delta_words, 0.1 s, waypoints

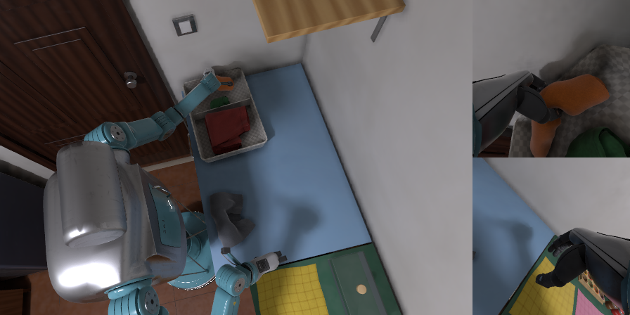R 34 1051 31, 10 99 4, 94 -11 32, 56, tips 15 11 124, 21 82 125, 4 82 125. L -205 1174 871, -4 99 12, 28 13 -95, 16, tips 13 -30 124, 21 -62 125, 4 -59 125. Base. Camera 2044, -7 93 37, 100 7 0

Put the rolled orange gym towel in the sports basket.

R away 1 tipaway 0 open 1t500500500i500500500m500500500 L down 7 away 1 tipaway 0 close 15t502495499i499503499m500503499 B499500500
